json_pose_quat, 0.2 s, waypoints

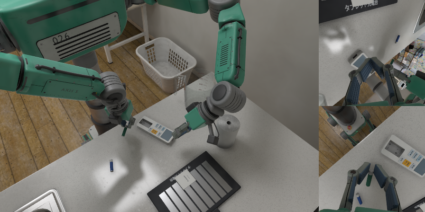R 384 -18 64, -10 12 -99, 78 63 0, 11. L 538 86 86, -33 -56 -76, 10 -82 57, 0. Base. Camera 857 -172 729, -54 34 -77, 58 81 -5
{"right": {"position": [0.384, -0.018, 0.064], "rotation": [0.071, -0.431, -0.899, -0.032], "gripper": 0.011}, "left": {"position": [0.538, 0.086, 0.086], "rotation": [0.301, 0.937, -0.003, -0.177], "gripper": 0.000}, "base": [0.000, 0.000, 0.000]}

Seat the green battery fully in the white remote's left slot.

{"right": {"position": [0.378, 0.005, 0.068], "rotation": [0.127, -0.195, -0.972, -0.024], "gripper": 0.008}}
